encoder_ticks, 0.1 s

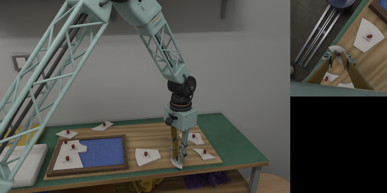R joints 59 36 110 0 35 3, 404 -612 42, 0 0 -100, 88 48 0, 30. Torso joints 12. Base. Camera -423 -347 691, 91 -13 -39, -15 -99 -1
2714,2452,3299,2046,2442,2082,30,12,0,0,2048

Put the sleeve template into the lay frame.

2714,2454,3302,2046,2436,2082,30,12,0,0,2048
